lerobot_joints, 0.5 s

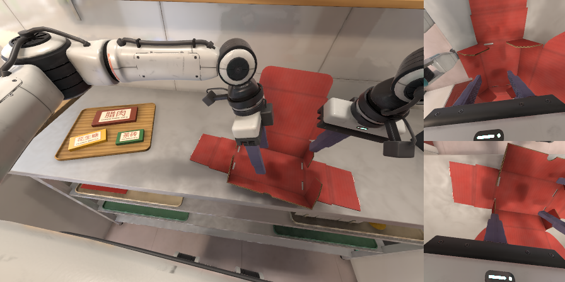R joints 110 54 -107 116 -92 73 -112, 472 -214 84, 27 6 -96, 8 99 8, 0. L joints 93 19 -90 98 99 -69 -17, 412 -68 79, -3 -39 -92, 100 -10 1, 77. Torso joints 272. Base. Head 12 50. Camera 142 17 437, 63 13 -76, 20 -98 0
{"right_j1.pos": 110.0, "right_j2.pos": 53.5, "right_j3.pos": -107.4, "right_j4.pos": 116.1, "right_j5.pos": -92.3, "right_j6.pos": 73.4, "right_j7.pos": -111.9, "right_grip.pos": 0, "left_j1.pos": 93.2, "left_j2.pos": 18.8, "left_j3.pos": -90.2, "left_j4.pos": 98.4, "left_j5.pos": 99.4, "left_j6.pos": -68.5, "left_j7.pos": -17.2, "left_grip.pos": 60, "t1.pos": 272.2, "forward.pos": 0.0, "left.pos": 0.0, "turn_left.pos": 0.0, "pan.pos": 11.5, "tilt.pos": 50.0}

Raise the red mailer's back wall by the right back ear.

{"right_j1.pos": 108.4, "right_j2.pos": 53.2, "right_j3.pos": -108.6, "right_j4.pos": 115.4, "right_j5.pos": -93.8, "right_j6.pos": 72.2, "right_j7.pos": -112.0, "right_grip.pos": 0, "left_j1.pos": 104.4, "left_j2.pos": 17.4, "left_j3.pos": -92.6, "left_j4.pos": 102.0, "left_j5.pos": 104.8, "left_j6.pos": -85.4, "left_j7.pos": -10.9, "left_grip.pos": 60, "t1.pos": 269.7, "forward.pos": 0.1, "left.pos": 0.0, "turn_left.pos": 0.0, "pan.pos": 11.5, "tilt.pos": 50.0}
